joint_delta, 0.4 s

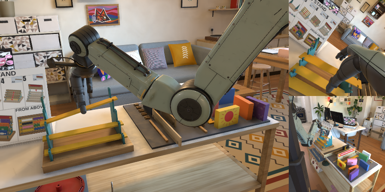R joints 11 24 97 -24 -92 38, 673 -191 170, 3 1 -100, 55 -83 1, 104, tips 19 -7 148, 31 114 152, 8 118 150, -14 48 80. Torso joints 674. Base. Camera 277 491 469, 21 -91 -35, -98 -22 -4

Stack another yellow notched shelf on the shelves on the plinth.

R461569405424445470477t500511500i500489498m500482500r500500500 B500500500
